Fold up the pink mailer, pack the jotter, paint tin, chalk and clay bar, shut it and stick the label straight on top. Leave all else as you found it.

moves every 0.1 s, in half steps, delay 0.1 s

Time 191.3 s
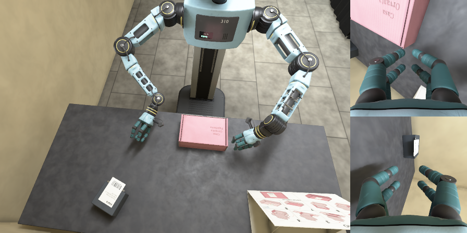C562 R444734347453532418484405472040t519472631i519528631m481528631r481472631e433677446 L571735336451587492586550514013t519514632i519485631m481485631r481514631e637670405

hold
R501498502
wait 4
R503498501
hold
hold
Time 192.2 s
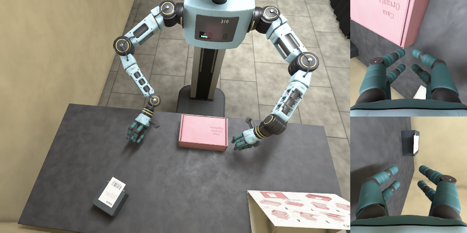C562 R441734346453531418485405473040t519472631i519528631m481528631r481472631e432677447 L571735336451587492586550514013t519514632i519485631m481485631r481514631e637670405

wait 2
B507498501
B519495503
R498502496 B531492504
B540490505
B545488506
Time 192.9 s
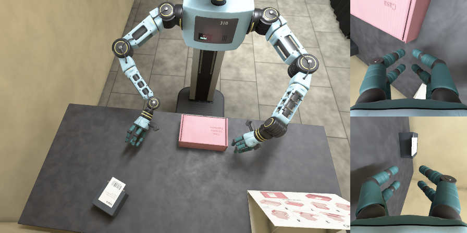C562 R440734339453531417485405473040t519472631i519528631m481528631r481472631e430678439 L569735330451587491585550515013t519514632i519485631m481485631r481514631e634670398

B547487507
B545488506
B539489505
B531491504
B521494503
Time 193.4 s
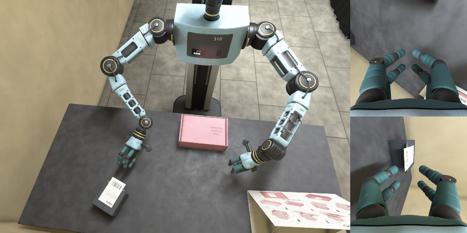C562 R433735311455531416485405472040t519472631i519528631m481528631r481472631e420677410 L562735305451587490585550517013t519514632i519485631m481485631r481514631e626670375

B509498502
R503494505498500501500
hold
hold
hold
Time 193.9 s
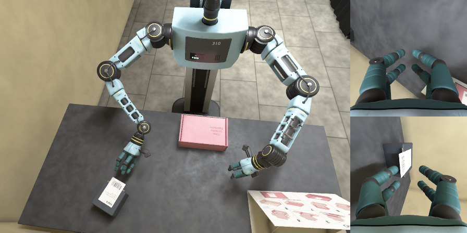C562 R432734308456530416486405473040t519472631i519528631m481528631r481472631e419677408 L562735302451587490585550517013t519514632i519485631m481485631r481514631e626670373

hold
hold
hold
hold
hold
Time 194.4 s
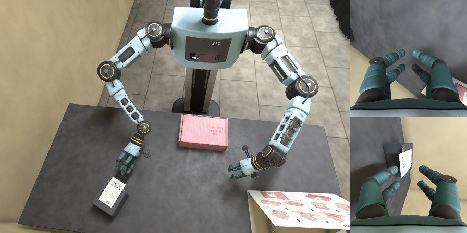C562 R432734307456531416486405473040t519472631i519528631m481528631r481472631e420677408 L562735302451587490585550517013t519514632i519485631m481485631r481514631e626670373

hold
R499522494495500503500t500504500i500495500m500496500r500505500
R496542486491502504500t500505500
R493550481487502506500t500505500i500495500m500496500r500505500
R492542477487502506500t500505500i500495500m500496500r500505500
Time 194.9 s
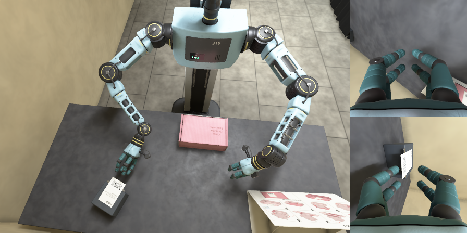C562 R432739305455527415487404476033t519476631i519524631m481525631r481476631e423681405 L562735302451587490585550517013t519514632i519485631m481485631r481514631e626670373

R489528472t500505500i500495500m500496500r500505500
R486516469493500503500t500505500i500495500m500496500r500505500
R485508472t500505500i500495500m500496500r500505500
R486502475t500505500i500495500m500496500r500505500
R488500479t500505500i500495500m500496500r500505500
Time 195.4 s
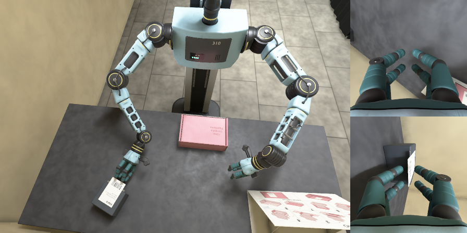C562 R429744300454521414490402482020t519482631i519518631m481520631r481482631e428685402 L562735302451587490585550517013t519514632i519485631m481485631r481514631e626670373

R492498482t500505500i500495500m500496500r500505500
R494498487t500505500i500495500m500496500r500505500
Rt500505500i500495500m500496500r500505500
Rt500505500i500495500m500496500r500505500
Rt500505500i500495500m500496500r500505500
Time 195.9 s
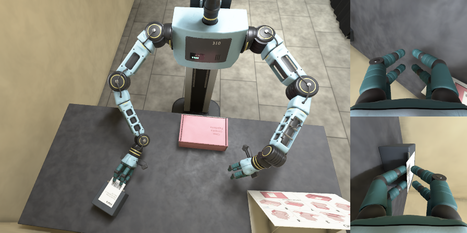C562 R427744296454521414490402482005t519490631i519511631m481514631r481489631e430686400 L562735302451587490585550517013t519514632i519485631m481485631r481514631e626670373

Rt500504500i500495500m500496500r500505500
Ri500499500m500496500
Rm500496501
Rt500501499i500500499m500498500
Rt500504498i500492497m500497498r500505497
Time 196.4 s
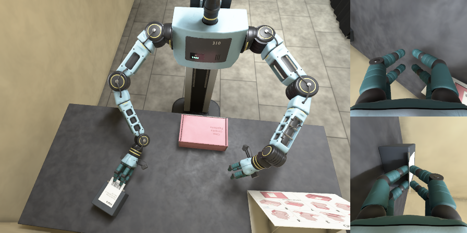C562 R427744296454521414490402482000t519494631i519509632m481509631r481495631e430686400 L562735302451587490585550517013t519514632i519485631m481485631r481514631e626670373

Rt500507497i500487495m500492496r500510495
Rt500509496i500484493m500488494r500513493
Rr500512494
hold
Ri500486493
R499498503
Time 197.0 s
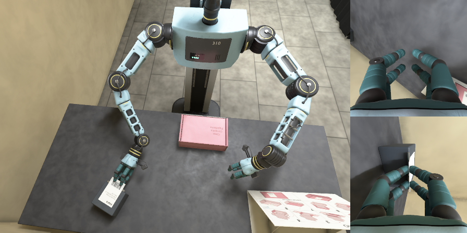C562 R427744296454521414490402482000t519496631i519507631m481508630r481496630e430686400 L562735302451587490585550517013t519514632i519485631m481485631r481514631e626670373

hold
hold
R501494506 L508492512508476498500
R502490510 L516486521516454497500
R505484515 L524480528521436497500
R508480521e488486503 L526478532523430498500
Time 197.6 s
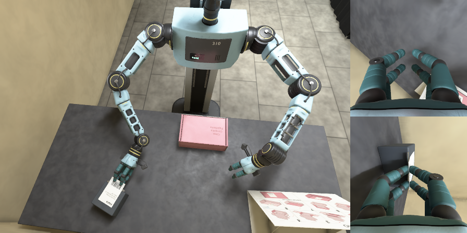C562 R427743296454521414490402482000t519495631i519507631m481508630r481496630e429686401 L564734303454588487582547533013t519514632i519485631m481485631r481514631e628669374

R510476522 L526478532523428498500
R511474524 L525482530525428497500
R514468525 L527482529525428497500
R513460527 L527480529525428497500e515476508
R514450529 L525480530525428497500e512476507
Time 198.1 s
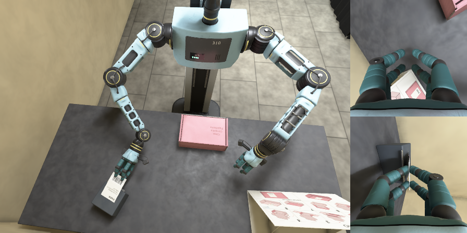C562 R430737301454521414490402482000t519495631i519507631m481508630r481496630e424682404 L570730310466592481549534580013t519514632i519485631m481485631r481514631e636663379

R512442530 L527480529525428497500e509476505
R514442531 L524480528526428499500
R516450530500496500500 L526480528525430497500
R523462531500488500500 L526480528525430497500
R525470530498482501500 L526480528525428497500
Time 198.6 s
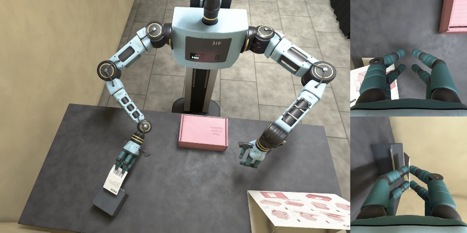C562 R433727307455521413490402481000t519495631i519507631m481508630r481496630e419677408 L576726315477596483507519598013t519514632i519485631m481485631r481514631e638659380

R532476531498478501500 L524480528525428497500
R539480531498476501500 L523482527522432496500
R545482530500474500500 L518486520516452497500
R549482530500474500500e487486519
R557482528500474500500e489484514
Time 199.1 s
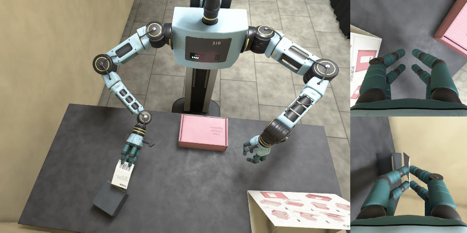C562 R441722313470521407493402480000t519495631i519507631m481508630r481496630e415674415 L581723320485598489463504593013t519514632i519485631m481485631r481514631e640657382

R564484528500474500500
R568484528500476500500
R574486527500476500500 L499500503500500500500
R582486528500474500500
R588488527500474500500
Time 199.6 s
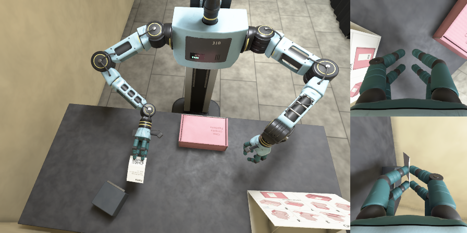C562 R455719318487521403497402479000t519495631i519507631m481508630r481496630e413672417 L581723320486598490461504592013t519514632i519485631m481485631r481514631e640657382

R594488527498474501500e509504482
R600490524498474501500
R606490523500474500500
R611490525500474500500
R616492525500474500500e529514458 L501498502
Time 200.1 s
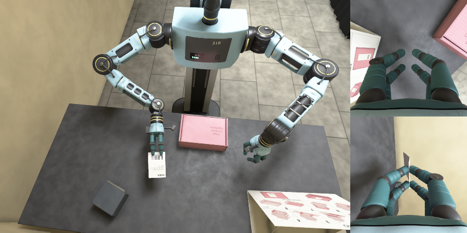C562 R479717323507521402502402479000t519495631i519507631m481508630r481496630e416674413 L581723320486598490461504592013t519514632i519485631m481485631r481514631e640657382

R622492525500474500500
R628492524500474500500
R633494524500474500500e551522443
R637496524499474498500e560522439
R641496522499474498500e570524438
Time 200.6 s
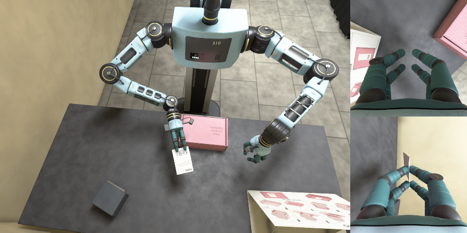C562 R507716327524521405505402480000t519495631i519507631m481508630r481496630e425678401 L581723320486598490461504592013t519514632i519485631m481485631r481514631e640657382

R647496522500474500500e581526438
R645496522500476500500e586524442
R605498517500482500500
R556498511
hold
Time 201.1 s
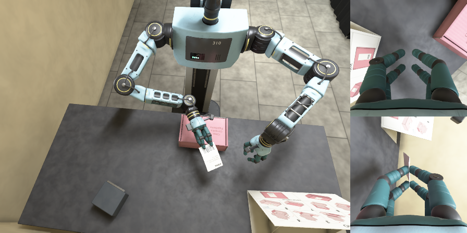C562 R532716330538521410508402481000t519495631i519507631m481508630r481496630e439683391 L581723320486598490461504592013t519514632i519485631m481485631r481514631e640657382

hold
hold
hold
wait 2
R496498502 L497500499
hold
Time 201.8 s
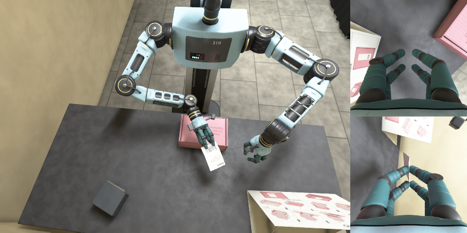C562 R533715330538521410508402481000t519495631i519507631m481508630r481496630e439683391 L581723320486598490461504592013t519514632i519485631m481485631r481514631e640657382

hold
R498500501
L499498503
hold
hold
B498501497
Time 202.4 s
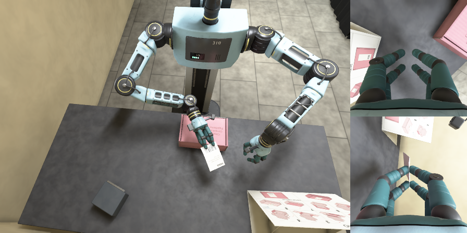C562 R532716330538521410508402481000t519495631i519507631m481508630r481496630e439683391 L581723320486598490461504592013t519514632i519485631m481485631r481514631e640657381

B491505486
B482511472
B473516457
B466521446
B460525437
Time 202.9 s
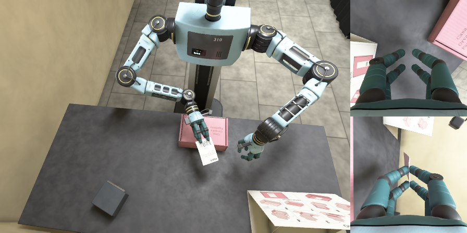C562 R525715341527521406506402480000t519495631i519507631m481508630r481496630e440683413 L572723325485598492472504596013t519514632i519485631m481485631r481514631e638657380

Ri500487494m500488494r500511495 B456527431
B455528427
B456528428
B458527432
B462524440
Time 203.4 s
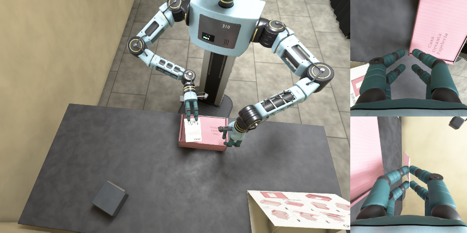C562 R515715366504521402501402479000t519495631i519507631m481508630r481496631e448683452 L556723340483598496496504600013t519514632i519485631m481485631r481514631e634657376

B468520449
B476515461
B485509475
hold
hold
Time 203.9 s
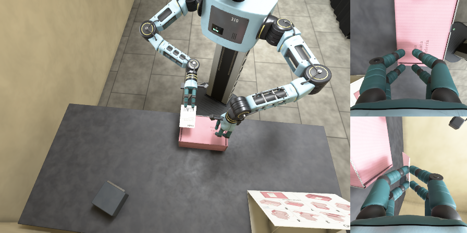C562 R512715382489521403498402479000t519495631i519507631m481508630r481496631e460683481 L549723350482598498511504599013t519514632i519485631m481485631r481514631e630657374

hold
hold
hold
R538510482
R569526459500502500500e557532438
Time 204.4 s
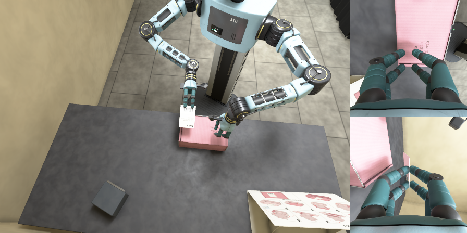C562 R512716382489521403498402479000t519495631i519507631m481508630r481496631e460683481 L549723350483598498511504599013t519514632i519485631m481485631r481514631e631657374

R586536449e575540425
R584538452e575536434
R564538468500502500500e562530453
R543536482
R522536496
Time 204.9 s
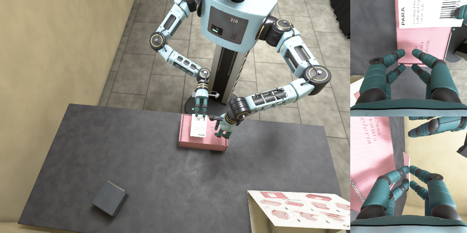C562 R527723372488521403498402480000t519495631i519507631m481508630r481496631e473690469 L549723349483598498511504599013t519514632i519485631m481485631r481514631e631657374

R510536502
R503532505
R501528506
R500520504
R500518504503500501500 L495502503
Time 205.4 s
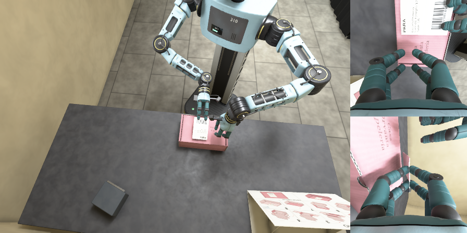C562 R529730372488521403498402479000t519495631i519507631m481508630r481496631e477694468 L549723349483598498511504599013t519514632i519485631m481485631r481514631e631657375

R500516504508500498500 L466514507499500494500
R498516505513500499500 L433528512499500487500
R498512505519500498500 L414538514498502481500
R498510505522500499500 L412542515498502481500
R501506506523500498500e495480489 L426542512496502482500
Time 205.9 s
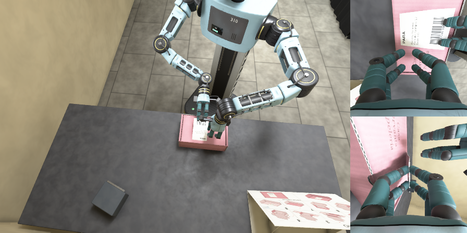C562 R529734372488530405497405470000t519495631i519507631m481508630r481496631e477694468 L537729351492600498512503599013t519514632i519485631m481485631r481514631e614659372

R503506505523500498500 L442540512497500484500
R503504505523500498500 L455538508497500488500
R502504504525500497500 L464538508
R502502504525500497500 L476534505
R501502502522500496500 L486532504
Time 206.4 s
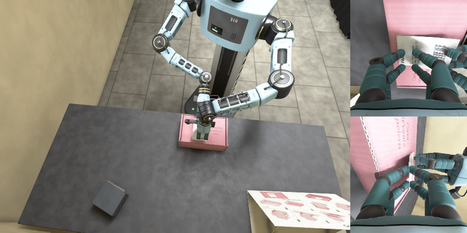C562 R529736373488545411495411455000t519495631i519507631m481508630r481496631e477691466 L528737353500600497513503599013t519514632i519485631m481485631r481514631e601662374

R502502504516500497500 L495526503
L499522503
Lt500501500
hold
Lt500502500
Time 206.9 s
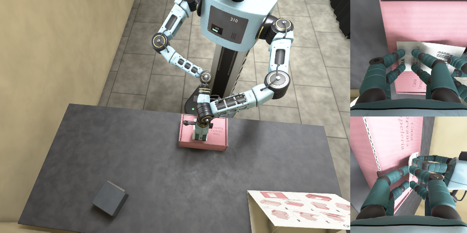C562 R529736373489553416493415448000t519495631i519507631m481508630r481496631e477689464 L527740353499600496513504599012t519513631i519486631m481486631r481513631e598665375

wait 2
Lt500503501r500502501
Rt500496500i500502500m500502500r500496501
Rt500497499i500503500m500503500
Rt500497499r500496501 Lr500503501
Rt500497499i500503500m500503500r500496501 Lt499503501
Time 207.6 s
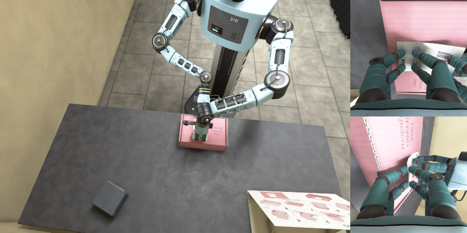C562 R529736373489553416493415448000t518493631i519508631m481509630r481494631e477689464 L527740353499600496513504599012t519514631i519486631m481486631r481514631e598665375

Rt500499500i500504501m500504501r500495502
Rt500501500i500504501m500504501r500495502 L502512504i500499501m500499501
Rt500503501i500505501m500504501r500495502 Lt500504502i500498501
Rt501503501i500504501m500504501
Lm500498501r500503502
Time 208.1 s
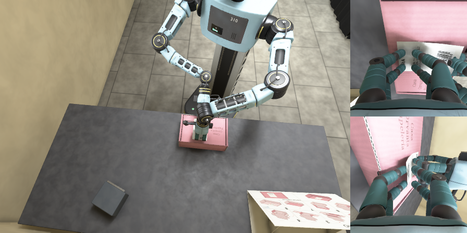C562 R530736373489553416493415448007t518491631i519513632m481514631r481490633e477689464 L526740353499600496513504599012t518514631i519486631m481486631r481514631e598665375

hold
Lr500504502
Rt499500498i500504500m500503500r500504498
Rt499499499r500505498 Lt500505502
Rt498498499m500503500r500506498 Li500498501
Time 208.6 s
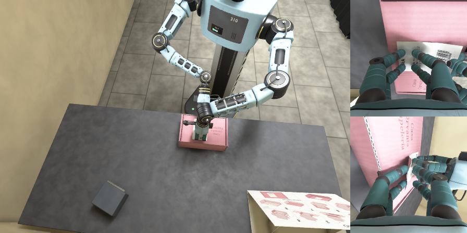C562 R530736373489553416493415448008t519492631i519517633m481517632r481489633e476689465 L527740353499600496513504599012t518513631i519486631m481486631r481514631e598665375

Ri500504500m500504500 Lr500505502
Ri500504500m500504500r500505498 Lt500506502
R498500501t500500501i500504500m500504500 Lm500498501
R497500499 Li500497501
Lt501506501
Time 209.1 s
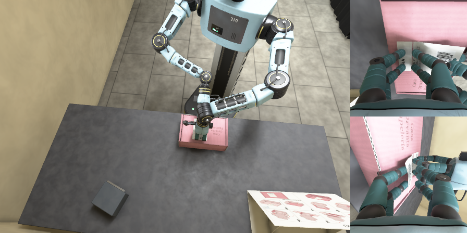C562 R530736373489553416493415448015t517491631i519522633m481522632r481494631e476689464 L527740353499600496513504599012t518514631i519486631m481486631r481514631e598665375

hold
Lm500497501r500506502
Rt501501499i500505500m500504500r500496501 Lt500506502
Rr500494502
Rt502502499i500505500m500504500
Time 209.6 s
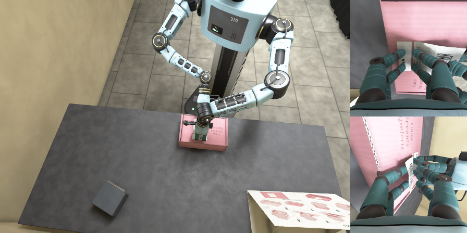C562 R529736373489553416493415448017t518492631i519525633m481525632r481494631e476689464 L527740353499600496513504599012t519514631i519486631m481486631r481514631e598665375

R499500503i500505500m500504500r500495502 Lt500507502
R499502507t501502500i500505500m500504500
R501502513498500501500t500501501i500505500m500504500
R501504517496500502500t499501501i500505500m500504500r500499501 Li500496500r500507502
R503504521494498501500t498500501i500505500m500504500r500502500
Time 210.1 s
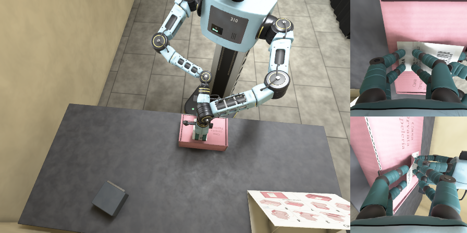C562 R529737374489553416493415448023t520493631i519532633m481530632r481489633e476689465 L526740353499600496513504599012t519514631i519486631m481486631r481514631e598665375

R504502527494498501500t497500499i500504500m500504500r500503499e490504511 Lm500496501
R503500530494500501500t498499499i500504500m500504500e490504511 Li500499500
R502500523t499497499i500504499m500504499e492500506 Lt500501500i500502499m500501500r500499500
Rt500497499m500504499r500504498e495502504 L504514498t500492498i500509497m500510497r500488497
Rt501498499i500504499m500504499 Lt500490497i500509497r500486496e498500501
